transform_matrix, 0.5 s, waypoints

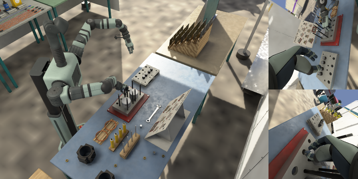R 429 169 88, 13 -7 -99, 59 80 2, 11, tips 12 27 104, 19 49 105, 5 52 105, -8 36 47. L 452 478 282, 13 5 -99, -49 87 -2, 23, tips 13 -21 104, 20 -57 106, 6 -57 105, -8 -34 55. Base. Camera 619 -1018 1428, -6 67 -74, 100 8 -1
right matrix: -0.793 0.595 0.131 0.429 0.591 0.804 -0.068 0.169 -0.146 0.024 -0.989 0.088; gripper: 0.011; thumb: 0.012 0.027 0.104; index: 0.019 0.049 0.105; middle: 0.005 0.052 0.105; ring: -0.008 0.036 0.047
left matrix: -0.862 -0.489 0.132 0.452 -0.487 0.872 0.049 0.478 -0.139 -0.023 -0.990 0.282; gripper: 0.023; thumb: 0.013 -0.021 0.104; index: 0.020 -0.057 0.106; middle: 0.006 -0.057 0.105; ring: -0.008 -0.034 0.055
base: 0.000 0.000 0.000

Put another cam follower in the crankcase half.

right matrix: -0.808 0.579 0.110 0.427 0.577 0.815 -0.051 0.172 -0.120 0.022 -0.993 0.087; gripper: 0.000; thumb: 0.012 0.034 0.102; index: 0.019 0.048 0.105; middle: 0.005 0.047 0.103
left matrix: -0.859 -0.498 0.122 0.452 -0.495 0.867 0.055 0.479 -0.133 -0.013 -0.991 0.281; thumb: 0.012 -0.021 0.104; middle: 0.006 -0.056 0.105
